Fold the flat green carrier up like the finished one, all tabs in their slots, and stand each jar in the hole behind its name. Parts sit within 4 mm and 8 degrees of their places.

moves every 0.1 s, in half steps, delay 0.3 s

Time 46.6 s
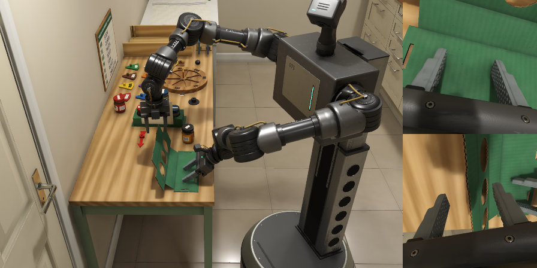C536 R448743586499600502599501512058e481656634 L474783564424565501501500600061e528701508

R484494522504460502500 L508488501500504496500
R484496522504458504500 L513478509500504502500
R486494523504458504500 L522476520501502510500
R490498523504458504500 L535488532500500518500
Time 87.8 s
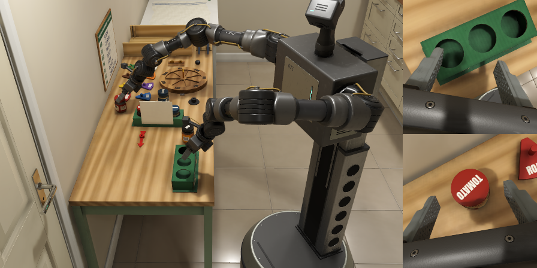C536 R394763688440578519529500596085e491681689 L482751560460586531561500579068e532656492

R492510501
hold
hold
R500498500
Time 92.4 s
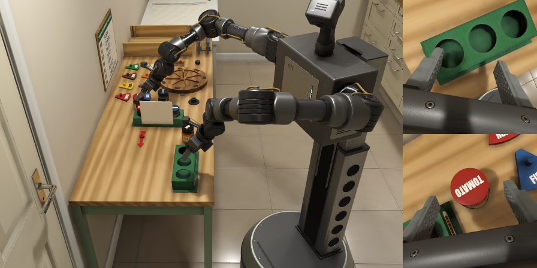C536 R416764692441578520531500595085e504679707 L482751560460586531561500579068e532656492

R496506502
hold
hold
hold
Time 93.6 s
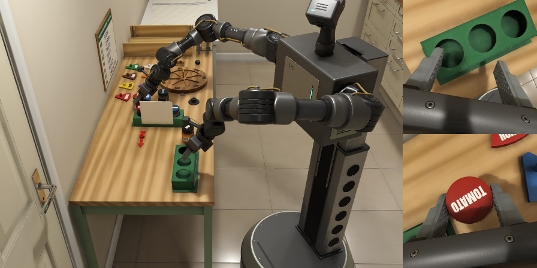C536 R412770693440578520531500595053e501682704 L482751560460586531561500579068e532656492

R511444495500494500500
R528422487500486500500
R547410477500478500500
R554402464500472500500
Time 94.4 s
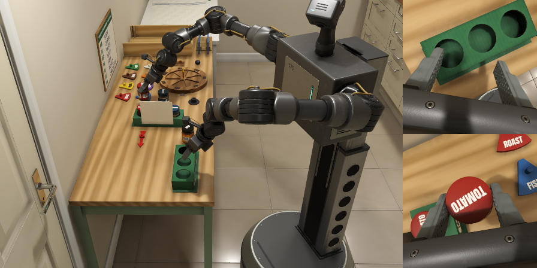C536 R421750688438578510516500599053e511676713 L482751560460586531561500579068e532656492

R558438408500466500500
R559448402500466500500
R559458398498466500500
R560468392498466500500e489476489
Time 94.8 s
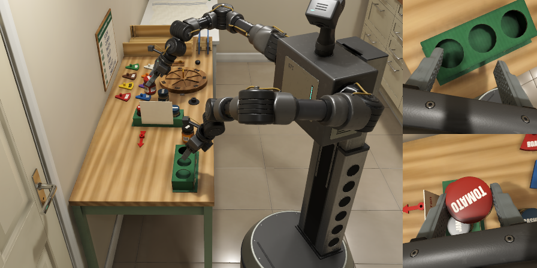C536 R432735674437578497495500600053e518674719 L482751560460586531561500579068e532656492

R560478390500466500500e480472482
R560484390500466500500
R560490388500466500500
R560498388498468500500
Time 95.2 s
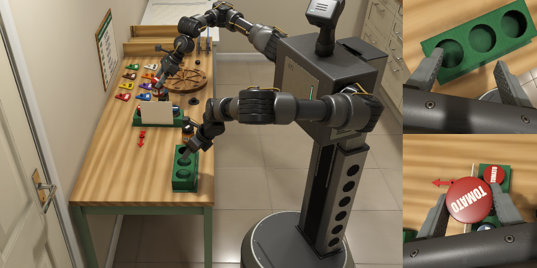C536 R443728654439578483472500596053e518672718 L482751560460586531561500579068e532656492

R560502388500468500500
R562504390500468498500
R562504390500468500500e450474442
R562506390498468500500e450474436
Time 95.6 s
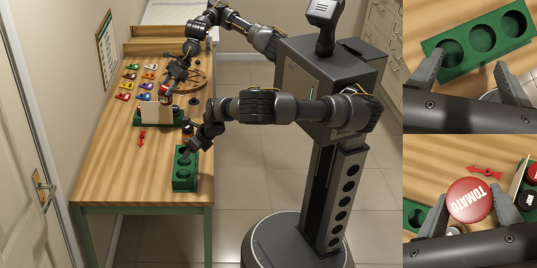C536 R454726632444577470452500588053e511667712 L482751560460586531561500579068e532656492

R560508392498468500500e449476428
R562506392500468498500
R555502403500472500500
R545500420500476500500
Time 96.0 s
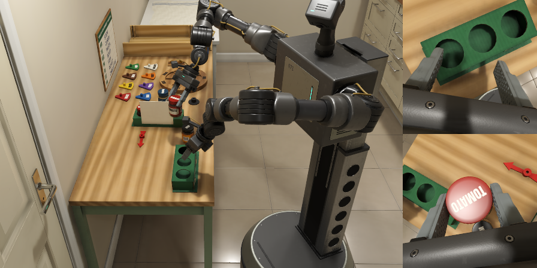C536 R464727614451577460437499577053e501662701 L482751560460586531561500579068e532656492

R530500449498484500500
R514498477
hold
hold
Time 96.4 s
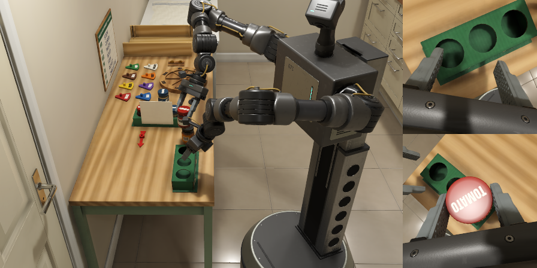C536 R474729595460578452423500564053e492659687 L482751560460586531561500579068e532656492

hold
B500500499
B500500492
B500500477
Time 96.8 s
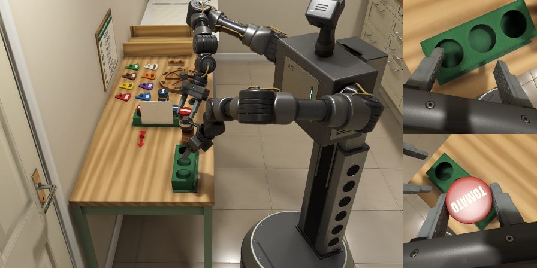C536 R476729592462578450421500561053e491659685 L482751560460586531561500579068e532656492

R502498504 B500500459
L499498506 B500500444
B500500434
R502498504 B500500427
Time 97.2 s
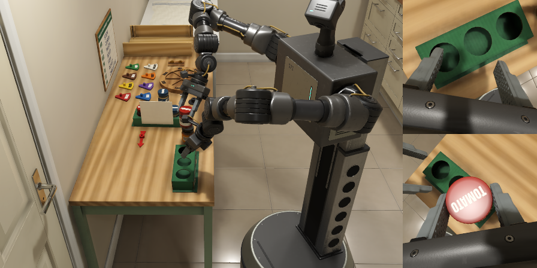C536 R476728596460578452424500564053e493659688 L481751565461586533564500577068e530656494

L502500500 B500500426
L502500500 B500500430
B500500437
B500500449
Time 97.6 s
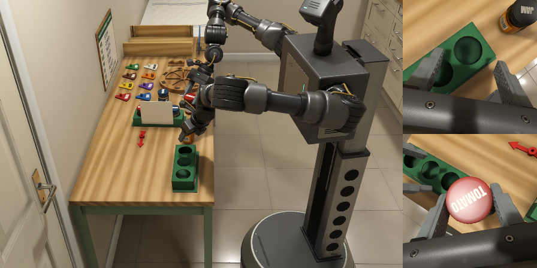C536 R481729623451578460437500578053e514659708 L479751591468586540578500563068e514656510

B500500464
R500498496 L500500496 B500500481
R499498494 L499500494
L499500492
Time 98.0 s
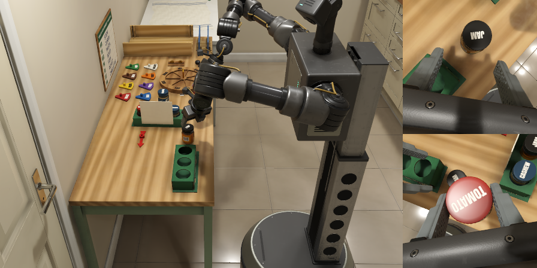C536 R489729645445577469451500587053e538659724 L482751614475586544587500549068e502656529

R498498496
hold
L502498502
hold
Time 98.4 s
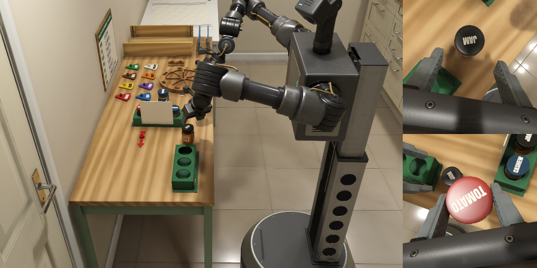C536 R490729647444578470453500588053e542659726 L482751615476586545588500547068e500656533

hold
hold
L495522510500500500517
L488544521
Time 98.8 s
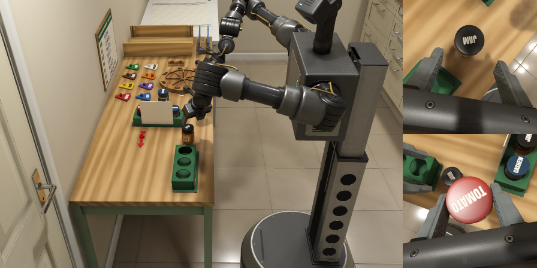C536 R490729647444578470453500588053e542659726 L482751616476586545588500547068e500656533

L483562530502500500500
L481562532
L483558528
L486548523
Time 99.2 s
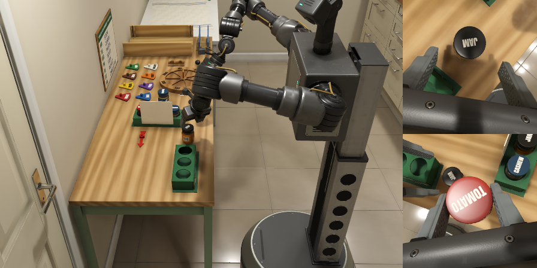C536 R490728647444578470453500588053e542659726 L481756618476586545588500547085e500660535

L490536519
L492528515
L497516510
hold
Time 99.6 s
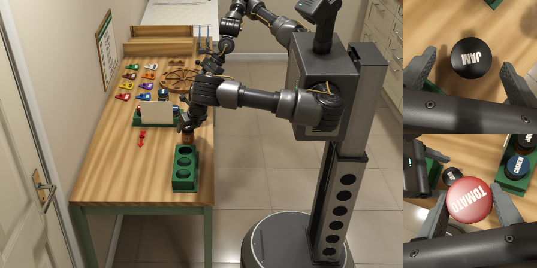C536 R490729647444578470453500588053e542659726 L478767624476586546588500547085e499670540

hold
hold
L500500498
L500500498500500500460
L500500498500500500460
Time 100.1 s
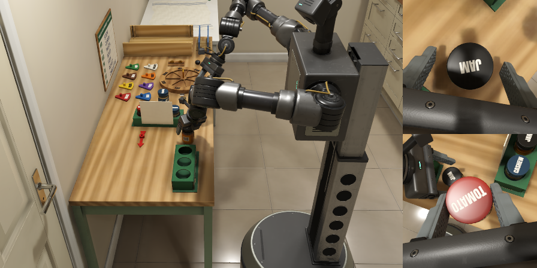C536 R490729647444578470453500588053e542659726 L477770625476586546588500547085e499674543

L500498500500500500460
L500498500500500500460
L500500500500500500460
L500500500500500500490
L500496500500500500490
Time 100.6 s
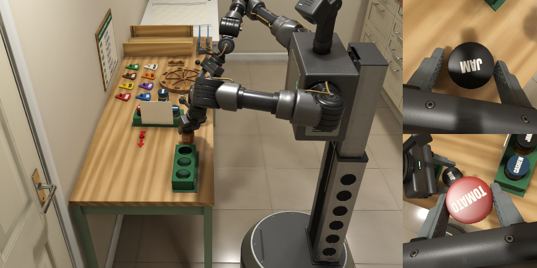C536 R490729647444578470453500588053e542659726 L477770625476586546588500547059e499674543

L500480500500500500490
L500460496
L501442474e501446476
R503498494 L502436448500498500500
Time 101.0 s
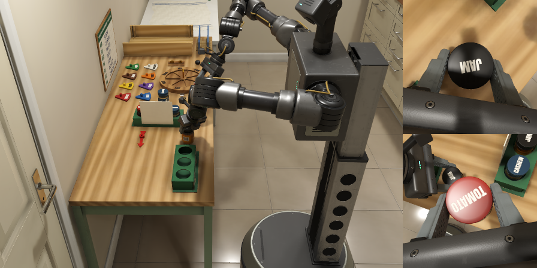C536 R490729647444578470453500588053e542659726 L477770625476586545588500547053e499674543

R495504473 L498434423500496500500
R486512444 L496438409500494500500
R477520415 L493446399500494500500
R473526395 L493456393500492500500
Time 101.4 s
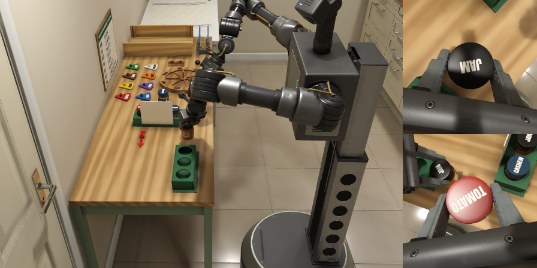C536 R490729647444578470453500588053e541659726 L477761621476586545588500548053e499665538

R470528386e408496382 L493468391500490500500e515466401
R472528386e417500377 L496474389500488500500e519472401
R472528388e429504374 L496482387500488500500
R472526388 L496486387500488500500e524504388
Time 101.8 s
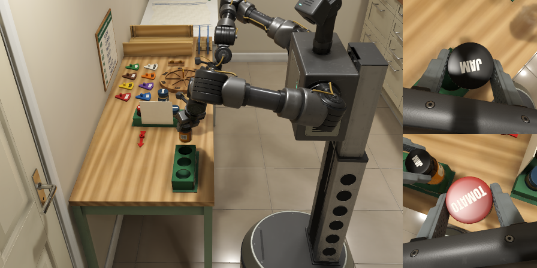C536 R485733630445578470453500588053e527659712 L475750600473586544585500552053e500656520

R470528386 L496490385500488500500e528516386
R471526390 L496490385500488500500e536508391
R477522409 L498488387500488500500e543502400
R483514434500500500500 L499486393500486500500e545516402
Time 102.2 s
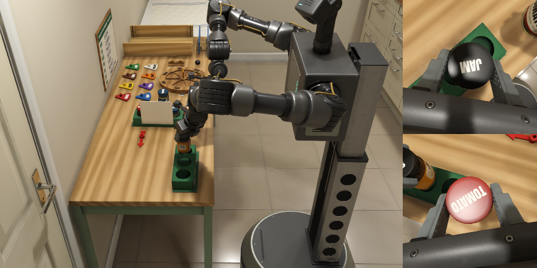C536 R479738611444578470453500588053e512659688 L474747581470586542581500558053e503652500

R492506465 L499488411500488500500
L499492436500490500500
L498496466
L499496490
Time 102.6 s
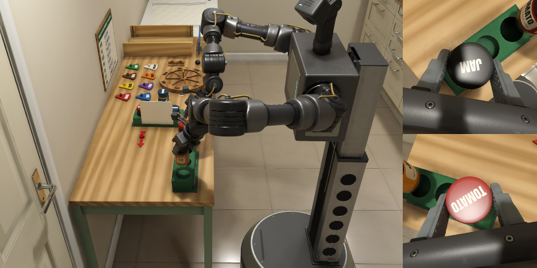C536 R474744591445578471453500588053e506663669 L473745556466586539575500566053e511655479

R502498502
hold
hold
hold
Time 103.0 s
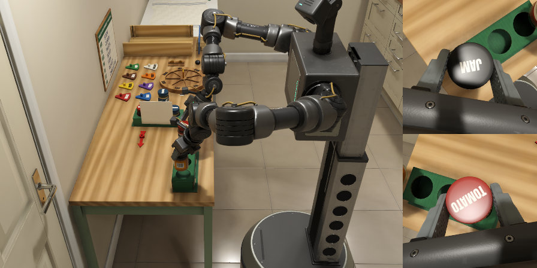C536 R473744591445578470453500588053e506664668 L472744550465586538573500568053e515656471

hold
L502496500
hold
hold
L502498500
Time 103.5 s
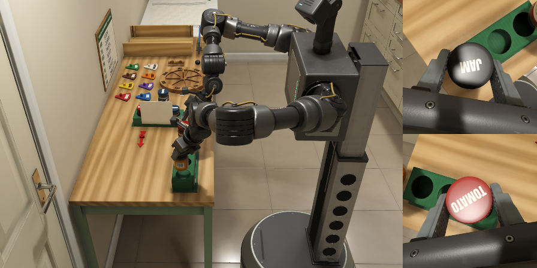C536 R474744591445578470453500588053e506664667 L472744550465586538573500568053e515656471

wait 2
R500518504
R497540506
R497558506
R498558504
